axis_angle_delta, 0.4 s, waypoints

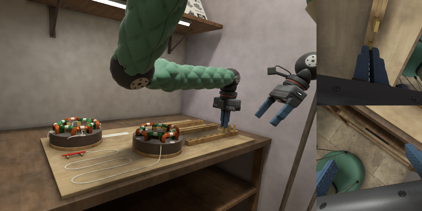R 414 -194 995, 27 47 -84, 86 -51 -1, 110. L 635 -231 910, 0 -1 -100, -98 -20 0, 4. Base. Camera -12 406 1115, 89 -42 -15, -42 -91 6

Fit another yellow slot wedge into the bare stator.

left position: 0.0 0.3 5.8; rotation: 0.01 -0.02 1.00 1.1; gripper: 0.0
base: 0.0 0.0 0.0
